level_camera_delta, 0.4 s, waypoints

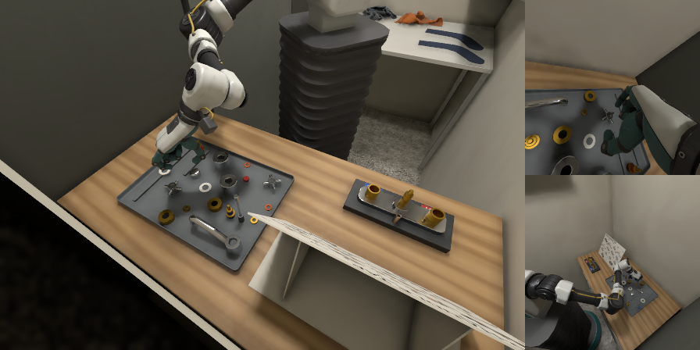R -224 448 416, 0 100 0, -95 0 -32, 31, tips 16 15 109, 16 78 108, 6 44 74, -10 40 66, -21 39 60. Base. Camera 589, -3 76 65, 100 4 0

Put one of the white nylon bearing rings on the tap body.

R521600532500480500497t500502499i500499500m500499500r500500501l500500500 B500500500
